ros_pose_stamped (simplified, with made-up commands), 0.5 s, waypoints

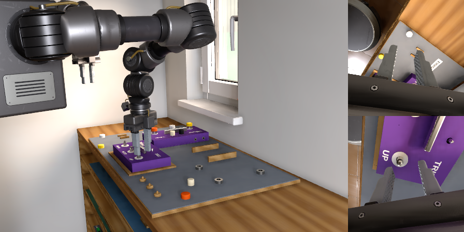R 389 -119 77, 0 0 -100, 97 26 0, 40. L 450 375 263, 0 0 -100, 99 14 0, 30. Base. Camera -218 -1070 420, 60 77 -21, 78 -62 -4
right_pose: {position: {x: 0.3892, y: -0.1195, z: 0.0768}, orientation: {x: 0.609, y: 0.793, z: 0.000, w: 0.000}}
right_gripper: {position: 0.0403}
left_pose: {position: {x: 0.4503, y: 0.3753, z: 0.2626}, orientation: {x: -0.655, y: -0.755, z: 0.001, w: 0.001}}
left_gripper: {position: 0.0298}
base: {forward: 0.0000, left: 0.0000, turn_left: 0.000}

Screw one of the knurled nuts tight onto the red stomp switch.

right_pose: {position: {x: 0.5162, y: -0.2503, z: 0.0860}, orientation: {x: 0.610, y: 0.793, z: 0.000, w: 0.000}}
left_pose: {position: {x: 0.4502, y: 0.3747, z: 0.2629}, orientation: {x: -0.655, y: -0.756, z: 0.000, w: 0.001}}
base: {forward: -0.0001, left: 0.0000, turn_left: 0.000}
